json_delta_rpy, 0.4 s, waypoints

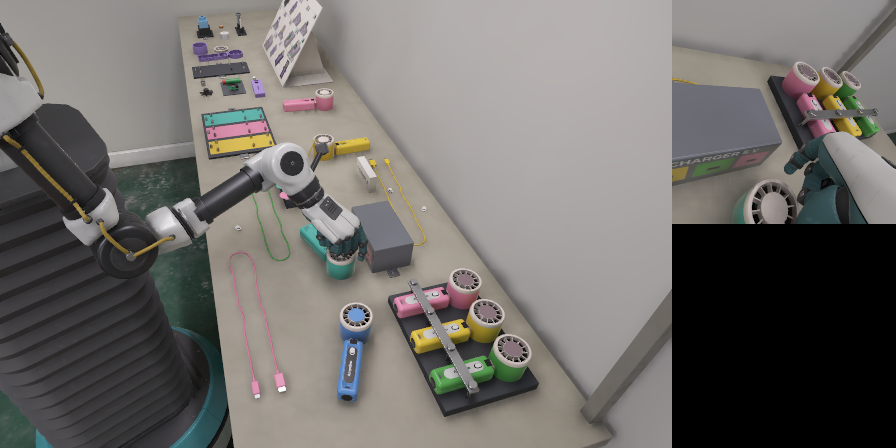R 464 -400 66, 8 4 -100, 38 -92 0, 49, tips 15 3 124, 15 91 125, 6 43 75, -10 40 66, -21 39 60. Base. Camera 21 -916 729, 48 58 -66, 78 -63 1

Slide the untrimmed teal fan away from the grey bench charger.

{"arm": {"position": {"x": -0.6, "y": -0.8, "z": -17.7}, "rotation": {"roll": 0.0, "pitch": -0.1, "yaw": -0.1}, "grip": 0.41, "thumb": {"thumb_x": 0.9, "thumb_y": 8.0, "thumb_z": -6.0}, "index": {"index_x": 0.0, "index_y": -13.0, "index_z": -17.0}, "middle": {"middle_x": 0.0, "middle_y": 0.0, "middle_z": 0.3}, "ring": {"ring_x": -0.8, "ring_y": 0.0, "ring_z": -0.5}, "little": {"little_x": 0.0, "little_y": 0.0, "little_z": -1.0}}}
